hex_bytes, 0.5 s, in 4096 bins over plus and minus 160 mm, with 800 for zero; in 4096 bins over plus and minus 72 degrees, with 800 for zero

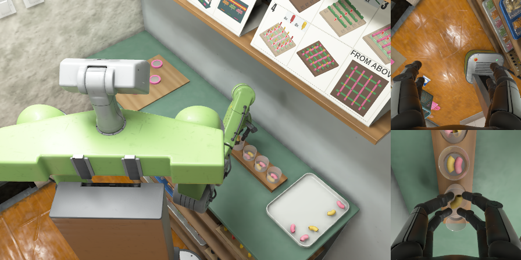R 163 1254 974, 0 100 0, -78 0 -63, 14, tips 19 -10 146, 18 19 146, -18 9 146, -18 -16 147. L -565 1266 848, 0 100 0, 100 0 -2, 126, tips 18 74 147, 18 -74 147, -18 -74 147, -18 74 147. Base. Camera 1333, -1 78 63, 100 1 0

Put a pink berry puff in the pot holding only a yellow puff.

88A7FB7B97FF8017D5CC88007D080E8007E98018008437FC8007F8800800800800800800800000800800800800800800800800800800800800800800800
